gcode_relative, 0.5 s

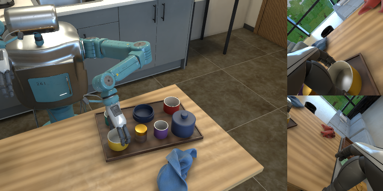R 459 -111 248, 0 0 -100, 100 0 0, 96, tips 15 -12 123, 21 106 124, 4 106 125. L 660 245 62, 0 0 -100, -94 -33 0, 76, tips 15 0 125, 21 -92 126, 4 -92 125. Base. Camera 1355 117 823, -74 25 -62, 31 95 1

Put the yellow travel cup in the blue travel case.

T2 G91 G1 X-17.4 Y19.7 Z72.1 A-0.1 B0.0 C2.3 S61.5
